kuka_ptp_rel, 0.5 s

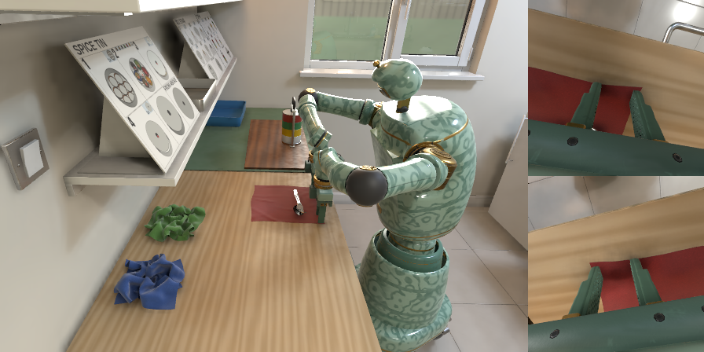R joints 118 19 -104 120 -115 91 -108, 419 -37 15, 0 0 -100, 0 100 0, 36. L joints 121 42 -109 131 117 -91 114, 422 153 15, 0 0 -100, 0 100 0, 37. Torso joints 152. Base. Camera 615 1111 676, 0 -88 -47, -100 -1 2

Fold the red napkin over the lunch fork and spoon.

R: PTP_REL {A1 -0.38, A2 0.17, A3 0.05, A4 0.22, A5 -0.47, A6 0.17, A7 0.08}
L: PTP_REL {A1 -0.24, A2 0.01, A3 -0.10, A4 0.08, A5 -0.28, A6 0.09, A7 0.09}
L: GRIP(34.4)
